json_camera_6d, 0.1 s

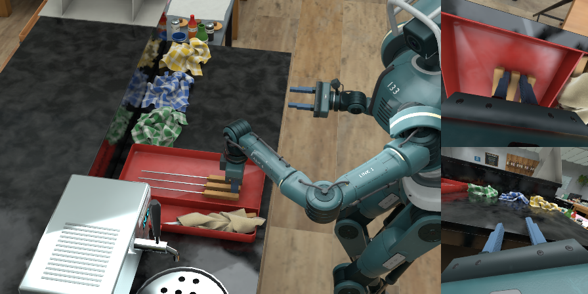R 238 -164 2165, -99 -10 11, 13 -91 39, 47. L 43 116 1872, -1 74 67, -15 66 -73, 23. Base. Camera 1359, 1 -74 -67
{"right": {"position": [0.238, -0.164, 2.165], "rotation": [-0.068, -0.397, -0.915, 0.133, -0.913, 0.387], "gripper": 0.047}, "left": {"position": [0.043, 0.116, 1.872], "rotation": [0.988, 0.113, -0.105, -0.153, 0.664, -0.732], "gripper": 0.023}, "base": [0.000, 0.000, 0.000]}

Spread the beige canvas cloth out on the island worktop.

{"right": {"position": [0.238, -0.164, 2.165], "rotation": [-0.070, -0.397, -0.915, 0.132, -0.913, 0.386], "gripper": 0.047}, "left": {"position": [0.043, 0.110, 1.866], "rotation": [0.988, 0.113, -0.105, -0.154, 0.665, -0.731], "gripper": 0.033}, "base": [0.000, 0.000, 0.000]}
